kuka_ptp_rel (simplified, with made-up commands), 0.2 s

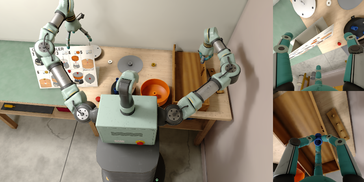R joints 114 56 -112 76 -116 104 -49, 557 -468 177, 12 -8 -99, -82 -56 -5, 18, tips 0 -18 146, 14 9 147, -14 8 146. L joints 130 39 -117 64 -110 130 -117, 544 359 340, 0 0 -100, 0 -100 0, 142, tips 0 82 147, 71 -41 147, -71 -41 147. Torso joints 344. Base. Camera -434 -81 1238, 56 4 -83, 5 -100 -2

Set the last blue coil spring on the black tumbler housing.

R: PTP_REL {A1 0.82, A2 -0.96, A3 -0.05, A4 9.53, A5 0.37, A6 -0.75, A7 10.63}
R: GRIP(3.4)
L: PTP_REL {A1 0.07, A2 -0.04, A3 -0.05, A4 -0.08, A5 0.00, A6 0.08, A7 -0.11}
